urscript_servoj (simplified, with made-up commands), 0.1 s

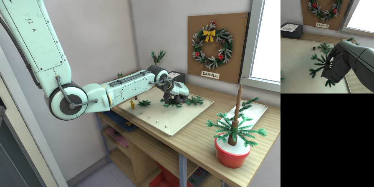R joints -4 -2 92 7 -48 23, 587 96 76, 10 36 -93, 97 -25 0, 6, tips 22 37 128, 24 71 130, 8 53 80, -13 50 71. Torso joints 833. Camera 73 -480 521, 44 78 -44, 84 -54 -12
servoj([-0.0740, -0.0400, 1.6115, 0.1153, -0.8403, 0.4087])
rq_move(242)
set_thumb([0.022, 0.037, 0.128])
set_index([0.024, 0.071, 0.130])
set_middle([0.008, 0.053, 0.080])
set_ring([-0.013, 0.050, 0.071])
set_torso([0.833])

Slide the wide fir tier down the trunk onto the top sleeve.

servoj([-0.0521, -0.0769, 1.8048, 0.0219, -0.9897, 0.5480])
rq_move(255)
set_thumb([0.023, 0.040, 0.127])
set_index([0.025, 0.067, 0.128])
set_middle([0.008, 0.053, 0.079])
set_ring([-0.013, 0.051, 0.070])
